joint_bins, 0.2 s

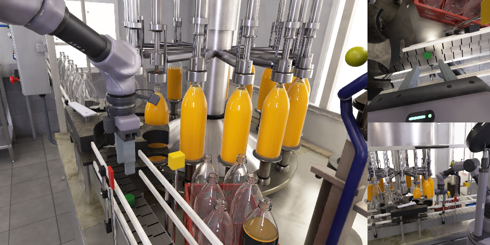R joints -30 24 97 -20 69 11, 435 226 279, 1 -1 -100, 0 -100 1, 52. Torso joints 172. Camera 259 -340 636, 49 79 -38, 86 -51 4

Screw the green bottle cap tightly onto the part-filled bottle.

127 139 138 136 103 137 122 128
